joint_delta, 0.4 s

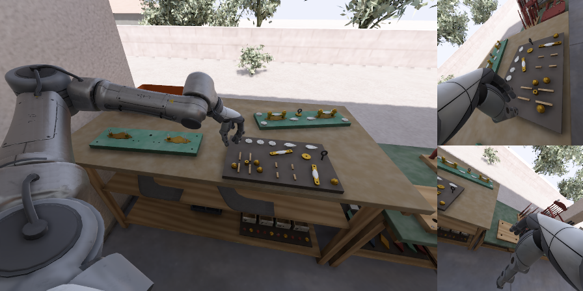R joints 16 136 -14 127 109 -36 36, 501 -451 254, 0 0 -100, 100 0 0, 104, tips 9 -10 133, 25 112 135, 7 113 135, -11 113 131. L joints 72 83 -72 132 65 -54 50, 585 248 103, 0 0 -100, -90 44 0, 19, tips 16 -33 135, 26 -68 135, 7 -69 135, -11 -43 71. Torso joints 572. Base. Head 29 39. Camera 128 42 483, 68 38 -63, 49 -87 0

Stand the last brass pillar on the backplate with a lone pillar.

R502501498501501501500500 L507410478507400420650500t500500500i500499500m500500500r500500500 E499500
